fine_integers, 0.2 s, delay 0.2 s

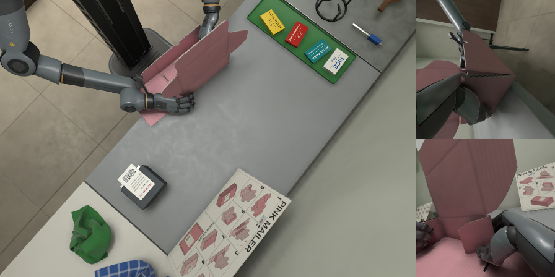R 503 -109 24, 18 83 -52, 94 1 34, 22, tips 19 29 123, 25 68 125, 6 68 125, -16 82 124. L 477 106 34, 71 -2 -70, 4 100 1, 4, tips 15 -35 123, 24 -54 122, 6 -56 123, -14 -58 121. Base. Camera 767 -300 1011, -8 11 -99, 77 64 1
50336,-10893,2405,-15313,-18636,-12005,2242,1922,2917,12272,2540,6778,12483,560,6840,12450,-1571,8248,12386,47705,10596,3410,500,23457,-95,359,1488,-3501,12267,2420,-5419,12214,560,-5600,12261,-1351,-5753,12109,0,0,0

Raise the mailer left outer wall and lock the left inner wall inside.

49946,-11056,992,-15591,-18314,-11485,2551,1723,2575,12368,2541,6644,12459,560,6826,12453,-1375,6276,12134,48115,10631,2251,672,23290,277,0,1840,-5642,11468,2370,-4769,12014,560,-5012,11998,-1351,-5353,11909,-1,0,0
